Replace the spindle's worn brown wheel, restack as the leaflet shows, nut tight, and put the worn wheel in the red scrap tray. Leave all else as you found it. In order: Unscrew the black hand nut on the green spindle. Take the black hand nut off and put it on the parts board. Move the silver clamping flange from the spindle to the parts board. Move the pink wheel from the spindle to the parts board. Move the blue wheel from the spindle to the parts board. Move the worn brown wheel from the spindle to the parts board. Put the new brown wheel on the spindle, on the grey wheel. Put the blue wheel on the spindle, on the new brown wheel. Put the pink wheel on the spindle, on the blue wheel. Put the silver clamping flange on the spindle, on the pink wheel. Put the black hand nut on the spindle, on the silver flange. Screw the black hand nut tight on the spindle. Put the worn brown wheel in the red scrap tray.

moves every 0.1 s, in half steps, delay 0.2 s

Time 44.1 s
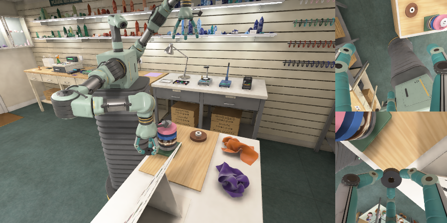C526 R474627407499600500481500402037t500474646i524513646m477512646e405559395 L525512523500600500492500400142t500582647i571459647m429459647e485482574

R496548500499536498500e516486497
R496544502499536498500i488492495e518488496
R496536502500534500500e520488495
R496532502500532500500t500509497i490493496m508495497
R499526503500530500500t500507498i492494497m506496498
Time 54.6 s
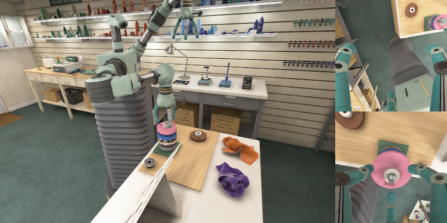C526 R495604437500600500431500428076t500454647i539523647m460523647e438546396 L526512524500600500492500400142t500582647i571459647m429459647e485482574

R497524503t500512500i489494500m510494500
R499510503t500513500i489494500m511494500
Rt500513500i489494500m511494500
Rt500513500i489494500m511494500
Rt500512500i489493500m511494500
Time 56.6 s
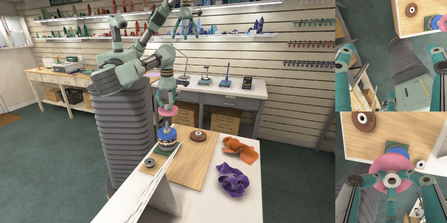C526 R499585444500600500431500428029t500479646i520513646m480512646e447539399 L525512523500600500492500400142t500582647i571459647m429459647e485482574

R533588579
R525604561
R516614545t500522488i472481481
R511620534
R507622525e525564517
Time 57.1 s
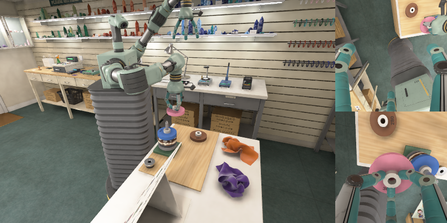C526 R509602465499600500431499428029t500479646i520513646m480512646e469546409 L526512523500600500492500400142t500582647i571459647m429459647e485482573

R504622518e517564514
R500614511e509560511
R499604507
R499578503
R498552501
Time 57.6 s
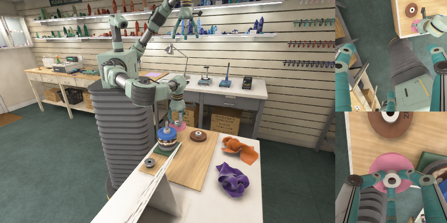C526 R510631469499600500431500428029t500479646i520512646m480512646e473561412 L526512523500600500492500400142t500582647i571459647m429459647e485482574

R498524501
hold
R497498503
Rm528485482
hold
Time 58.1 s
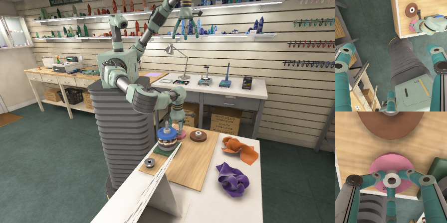C526 R511640469500600500431500428029t500479646i520512646m480512646e473565413 L525512523500600500492500400142t500582647i571459647m429459647e485482574

Rt500517492i478485487m522489488
Rt500506498i492495497m508496497
R496490502t500499500i501500500m499500500
R496474502t500498500i502501500m498501500
R498452501t500497500i502501500m497501500
R498422501t500496500i503502500m497502500
R497398497t500488500i510505500m490506500
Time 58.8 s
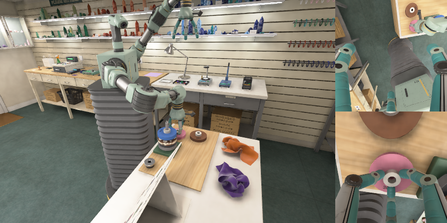C526 R510637469500600500431500428034t500477647i523513647m478513646e473563412 L526512523500600500492500400142t500582647i571459647m429459647e485482574

R492382493t500480500i516509500m484509500
R488376483t500482500m485508500
R482378471m490506500
R476384456
R468396438i502501500
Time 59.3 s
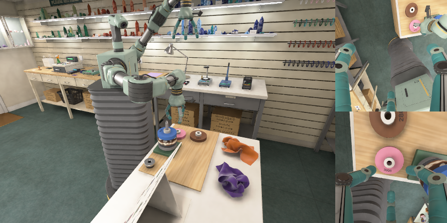C526 R509614467501600500431501428070t500457647i537521647m463521647e470552410 L525512523500600500492500400142t500582647i571459647m429459647e485482574

R460412421
R452436408
R449464400
R452504408
R462542425
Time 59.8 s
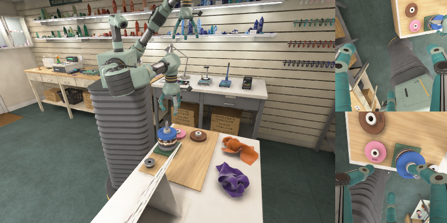C526 R501595450500600501431501428075t500454647i539523647m461523647e454542401 L525512523500600500492500400142t500582647i571459647m429459647e485482574

R476574456
R490584483
R497574499
R497552503
R497526503
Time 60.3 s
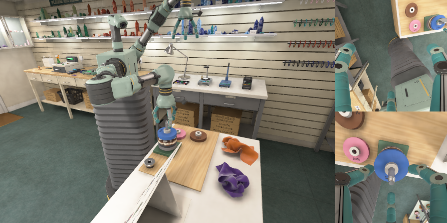C526 R495607437500600500431500428075t500454647i539523647m461523647e439547396 L525512523500600500492500400142t500582647i571459647m429459647e485482574

hold
hold
hold
hold
hold
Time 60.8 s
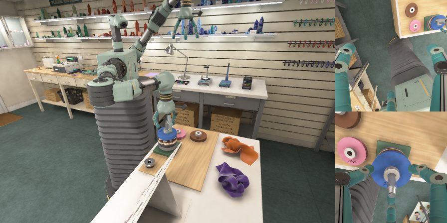C526 R495612437500600500431500428075t500454647i539523647m461523647e438549396 L525512523500600500492500400142t500582647i571459647m429459647e485482574

hold
hold
R499496503
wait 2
R499514503t500509500i493496500m507496500
R498528501t500512500i489494500m510494500
R496526502t500512500i489494500m510494500
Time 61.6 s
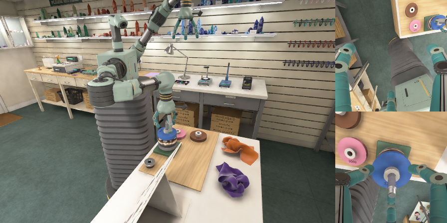C526 R495612437500600500431500428075t500455647i539523647m461523647e439549396 L525512523500600500492500400142t500582647i571459647m429459647e485482574

Rt500513500i489493500m511494500
Rt500513500i489493500m511494500
Rt500513500i489493500m511494500
Rt500511500i488493500m511493500
Rt500501500i497499500m505497500
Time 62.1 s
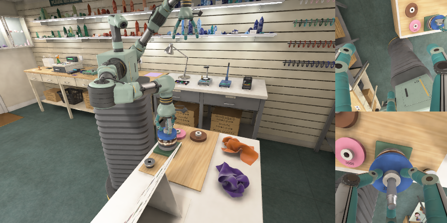C526 R495617437500600500431500428038t500475647i524513647m476514647e439551396 L526512523500600500492500400142t500582647i571459647m429459647e485482574

Rt500509496i488493494m511493495
Rt500518490i477487485m522487486
Rt500525486i469482479m529483480
R499494503i470483480
R499478503
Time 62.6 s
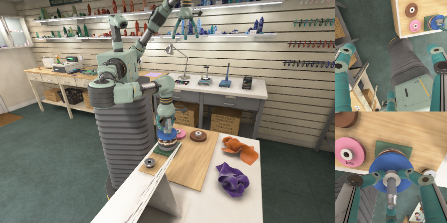C526 R495617437500600500431500428030t500478647i520511647m479512647e439551396 L525512523500600500492500400142t500582647i571459647m429459647e485482574

R499456503t500523488
R499426503
R497400503
R497382503
R501380497e509458505
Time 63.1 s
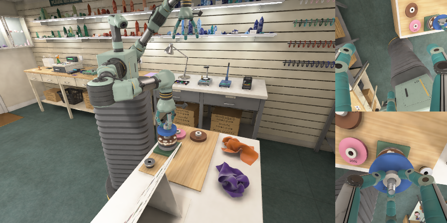C526 R495606437500600500431500428029t500479646i520512647m479512647e438548396 L525512523500600500492500400142t500582647i571459647m429459647e485482574

R513400475
R526428446
R538470419
R543506406
R543540406
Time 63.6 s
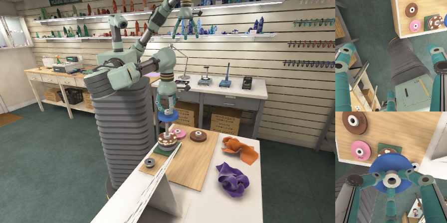C526 R499587431500600500431500428029t500479646i520512647m479512647e439542396 L525512524500600500492500400142t500582647i571459647m429459647e485482574

R538564415
R531586431t500522488m529485481
R525598447
R517608464
R511614475
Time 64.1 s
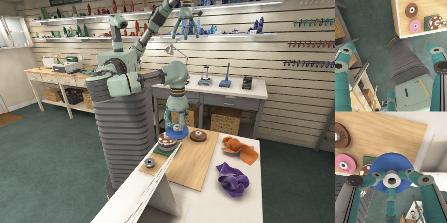C526 R509602410499600501431500428029t500479646i520511647m480512647e440546396 L526512523500600500492500400142t500582647i571459647m429459647e485482574

R506616484
R504616489
R500608496
R498594501
R497570503
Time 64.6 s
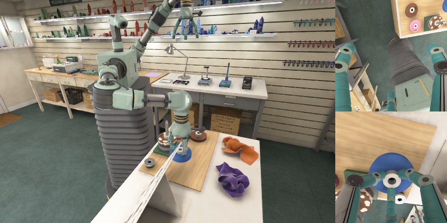C526 R511627405499600500431500428029t500480646i520511647m480512647e442552397 L526512523500600500492500400142t500582647i571459647m429459647e485482574

R497546503e518512505
R497522503
hold
hold
hold
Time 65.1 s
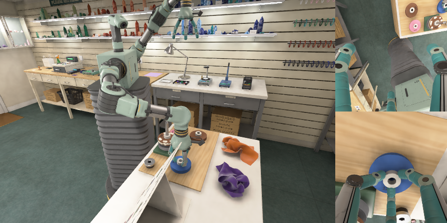C526 R511640405500600500431500428029t500479646i520511647m480512647e445557398 L526512523500600500492500400142t500582647i571459647m429459647e485482574

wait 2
Rt500517492i477487486m523488487
R499490503t500506498i492495497m508496497
R499474503t500499500i501500500m499500500
R499454503t500498500i501501500m498501500
R497424503t500497500i502501500m498501500
R495400509t500496499i503502499m497502499
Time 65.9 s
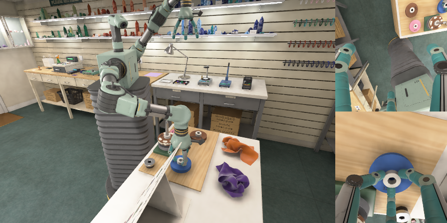C526 R511637405500600500431500428033t500477647i522512648m478513647e444556397 L526512523500600500492500400142t500582647i571459647m429459647e485482574

R493384514t500488500i510506500m491505500
R489380520t500481500i516509500m484509500
R485382531t500482500i515509500m485508500
R478386543t500488500
R470396560 L497500503
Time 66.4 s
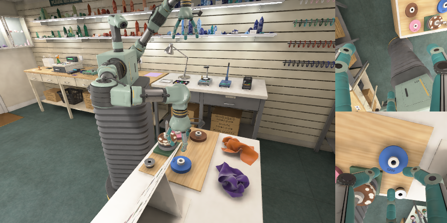C526 R510615407501600500431500428059t500462647i533519647m467519647e440550396 L525512523500600500492500400142t500582647i571459647m429459647e485482574

R461410574
R455432590
R451454601
R451490601
R455524590
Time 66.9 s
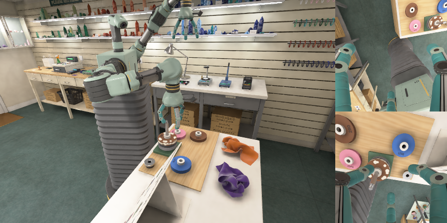C526 R501594425501600500431500428076t500454646i540523647m460523647e438544396 L525512523500600500492500400142t500582647i571459647m429459647e485482574

R470568560
R484596529
R495606509e503526501
R496596502
R498572501
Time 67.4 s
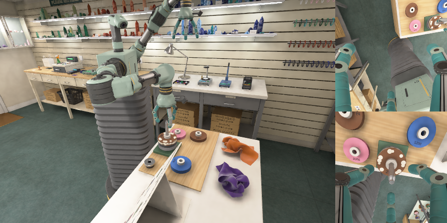C526 R495607437500600500431500428076t500454646i540523647m460523647e439548396 L526512524500600500492500400142t500582647i571459647m429459647e485482574

R497548503
R497522503
R497506503
hold
hold
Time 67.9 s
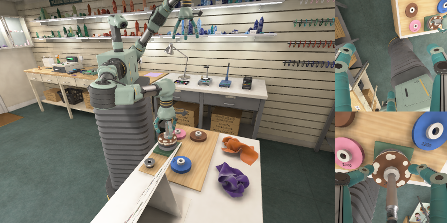C526 R495621437500600500431500428076t500454646i540523647m460523647e439551396 L526512523500600500492500400142t500582647i571459647m429459647e485482574

R498514501t500504500i496498500m504498500
R498528501t500512500i489494500m511494500
R496526502t500512500
Rt500512500i489494500m511494500
Rt500512500i489493500m511494500
Rt500512500i489493500m511494500
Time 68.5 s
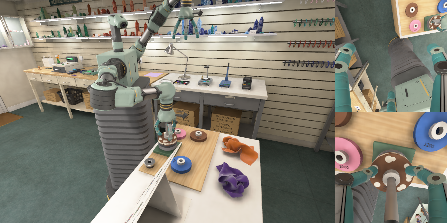C526 R495625437500600500431500428055t500465647i531518647m469518647e439553396 L526512523500600500492500400142t500582647i571459647m429459647e485482574

Rt500512500i489493500m511494500
Rt500506500i494497499m505497500
Rt500508496i489494494m511494494
Rt500517491i478487487m522487487
Rt500523487i471483480m528483480
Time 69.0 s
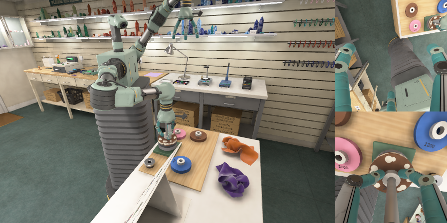C526 R495625437500600500431500428032t500477648i521512648m479513648e439553396 L525512523500600500492500400142t500582647i571459647m429459647e485482574

R499492503t500522488i472484482m527484482
R499476503i473484482
R499454503
R499424503
R499400503
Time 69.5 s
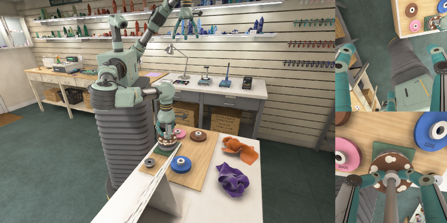C526 R495624437500600500431500428029t500478646i520512646m480512646e439553396 L526512523500600500492500400142t500582647i571459647m429459647e485482574

R499382503
R499374503
R499372503
R504376500
R532402494e534458511
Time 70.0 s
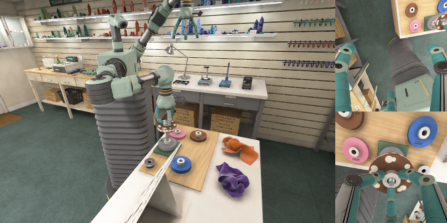C526 R495603437500600500431500428029t500478646i520512646m480511646e438547396 L525512523500600500492500400142t500582647i571459647m429459647e485482574

R568436485e555458519
R595480477e570474523
R607516474e575494526
R599550475e571508525
R587572479e563524522
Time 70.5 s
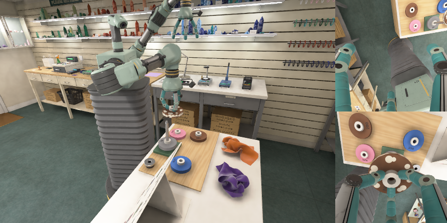C526 R506584434500600501431500428029t500478646i520512646m480511646e446538399 L525512523500600500492500400142t500582647i571459647m429459647e485482574

R567592483i474483482m526485483e552538518
R552604488
R536612493
R526618495
R516620497
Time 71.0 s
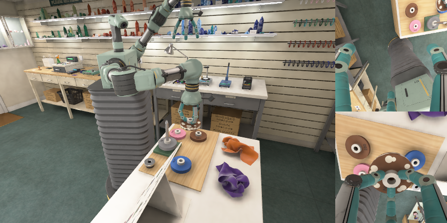C526 R526604429499600500431500428029t500478646i520512646m481511646e461546404 L526512523500600500492500400142t500582647i571459647m429459647e485482574

R508620499
R503610501
R499596503
R497570503
R495548502
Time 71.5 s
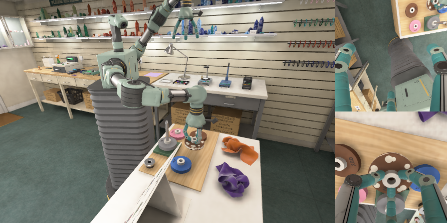C526 R530632428499600500431500428029t500478646i520512646m481511646e464559406 L526512523500600500492500400142t500582647i571459647m429459647e485482574

R497522503
R497506503
hold
Ri474482483
hold
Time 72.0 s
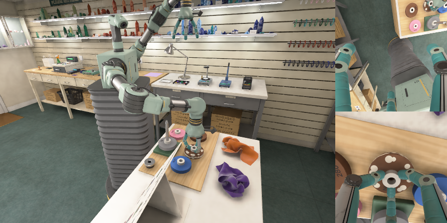C526 R530640428500600500431500428029t500478646i520512646m481511646e465562407 L526512523500600500492500400142t500582647i571459647m429459647e485482574

Rt500517492i480486488m520488489
Rt500506498i493495497m507496497
R496490502t500499500i500501500m499500500
R497478503t500498500i501501500m498501500
R499462507t500497500i502501500m498501500
R507452530t500497500i503501500m497502500
R516454556t500488500i511506500m490506500
R525468585t500480500i517510500m483510500
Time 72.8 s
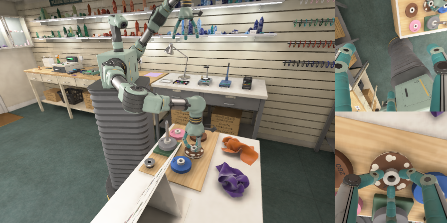C526 R530638428500600500431500428034t500475646i522513646m478512646e464561406 L526512523500600500492500400142t500582647i571459647m429459647e485482574

R532482600
R532492606m490506500
R532498606
R527504595
R523512580
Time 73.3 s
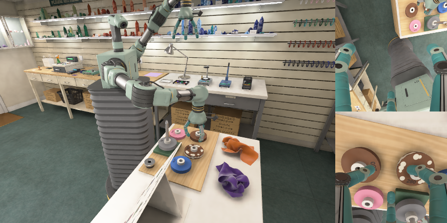C526 R536631448500600500431500428073t500455646i539522647m462522646e477559415 L526512524500600500492500400142t500582647i571459647m429459647e485482574

R513518553
R507522530
R501514513
R498506505
hold
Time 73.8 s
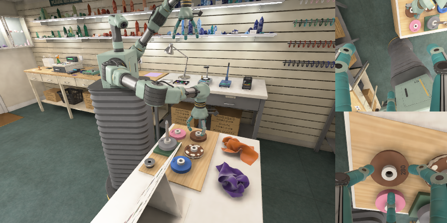C526 R541635462500600500431500428075t500454646i539523646m461523646e484563422 L526512523500600500492500400142t500582647i571459647m429459647e485482574

hold
hold
hold
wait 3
R496512502t500508500i493496500m507496500
R497526503t500512500i490494500m510494500
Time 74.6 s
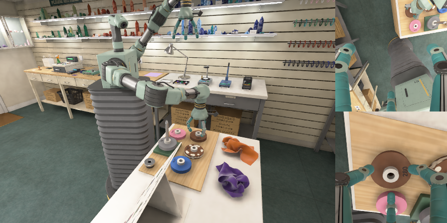C526 R541636462500600500431500428075t500454646i539523646m461523646e484563422 L526512523500600500492500400142t500582647i571459647m429459647e485482574

R497524503t500512500i490494500m510494500
R499512503t500512500i490494500m510494500
Rt500511500i490494500m510494500
Rt500511500i490494500m510494500
R497496503t500512500i490494500m510494500
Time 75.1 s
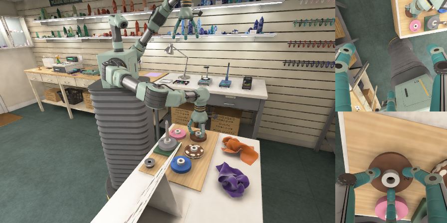C526 R541640462500600500431500428044t500471646i526515647m474515646e484565423 L526512523500600500492500400142t500582647i571459647m429459647e485482574

Rt500506500i495497500m505497500
Rt500507496i491495495m510494495
Rt500515491i480488487m520488487
Rt500522487i473484481m527484481
Rt500521489i474485483m526485483
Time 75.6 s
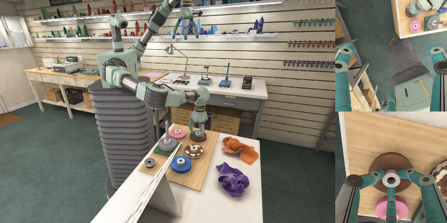C526 R541640462500600500431500428030t500477646i520511646m480512646e484565423 L526512523500600500492500400142t500582647i571459647m429459647e485482574

R499490503i474486484
R499474503
R496452502
R494420501
R490394498
R484376494
